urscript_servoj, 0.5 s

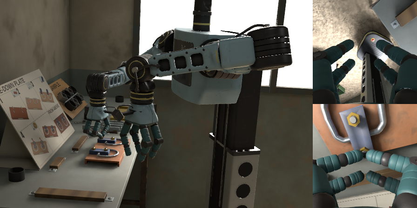R joints 36 51 -57 120 57 -94 5, 377 -187 32, 0 0 -100, 60 80 0, 3, tips 19 -10 110, 19 10 110, -19 9 109, -19 -9 109. L joints 3 105 -9 132 98 -76 158, 340 337 171, -1 1 -100, 47 -88 -1, 33, tips 19 25 131, 19 -25 131, -19 -25 131, -19 25 131. Torso joints 755. Base. Camera 591 1291 546, -28 -93 -24, -96 28 4
servoj([0.6264, 0.8896, -1.0011, 2.0939, 0.9902, -1.6379, 0.0908]) # right
rq_move(248) # right
set_thumb([0.019, -0.010, 0.110]) # right
set_index([0.019, 0.010, 0.110]) # right
set_middle([-0.019, 0.009, 0.109]) # right
set_ring([-0.019, -0.009, 0.109]) # right
servoj([0.0583, 1.8371, -0.1544, 2.3115, 1.7031, -1.3327, 2.7576]) # left
rq_move(179) # left
set_thumb([0.019, 0.025, 0.131]) # left
set_index([0.019, -0.025, 0.131]) # left
set_middle([-0.019, -0.025, 0.131]) # left
set_ring([-0.019, 0.025, 0.131]) # left
set_torso([0.755])
set_base([0.000, 0.000, 0.0000])

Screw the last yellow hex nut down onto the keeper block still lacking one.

servoj([0.4305, 0.8876, -0.8297, 2.1817, 0.9113, -1.6991, 1.3542]) # right
rq_move(255) # right
set_thumb([0.019, -0.004, 0.106]) # right
set_index([0.019, 0.002, 0.104]) # right
set_middle([-0.019, 0.002, 0.105]) # right
set_ring([-0.019, -0.001, 0.105]) # right
servoj([0.0608, 1.8384, -0.1535, 2.3115, 1.7061, -1.3346, 2.7570]) # left
set_thumb([0.019, 0.024, 0.131]) # left
set_middle([-0.019, -0.026, 0.131]) # left
set_torso([0.754])
set_base([0.000, 0.000, 0.0004])
